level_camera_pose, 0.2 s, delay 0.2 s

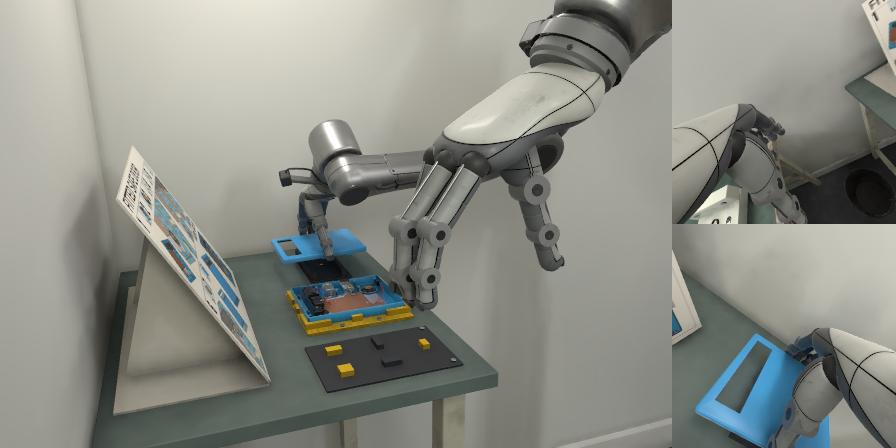R -56 356 1064, -1 100 2, -27 -3 96, 104, tips 7 -24 127, 25 115 133, 6 116 132, -11 115 130. L 100 158 406, 0 100 0, 92 0 39, 104, tips 9 10 133, 25 -112 135, 6 -113 135, -11 -113 131. Base. Camera 410, -1 29 96, 100 4 0
R486589516499600502473497596104t500500500i500500500m500500500r500500500 L525540352500600500592500539104t500500500i500500500m500500500r500500500 B500500500

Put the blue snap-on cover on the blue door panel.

R492588497499600503472497596104t498508503i500494502m500499500r500497501
